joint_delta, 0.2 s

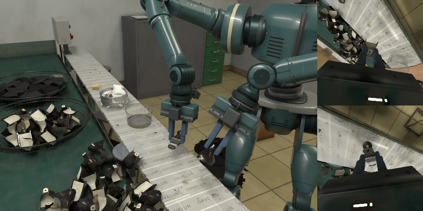R joints -53 131 23 120 -94 43 -118, 395 -289 815, 12 1 -99, 3 100 1, 30. L joints 100 0 -110 79 -93 48 -100, 512 -140 896, 32 -36 -88, 14 93 -33, 19. Torso joints 341. Camera 1084 -10 1278, -81 -41 -42, -45 89 1

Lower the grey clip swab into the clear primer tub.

R604401430523534560454470 L501500500501500501501482
